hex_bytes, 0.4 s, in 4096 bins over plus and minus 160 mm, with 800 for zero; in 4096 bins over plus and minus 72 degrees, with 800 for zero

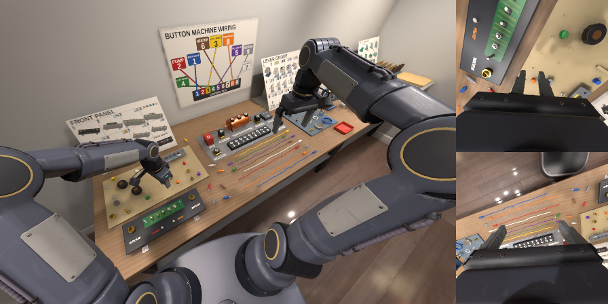R 222 349 423, 0 100 0, -95 0 -31, 110. L -281 605 340, 0 100 -1, -84 1 54, 26. Base. Camera 704, 0 76 66, 100 0 0

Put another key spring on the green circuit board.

8008008008008008000004E1B5C8007F87F8565C47800800800
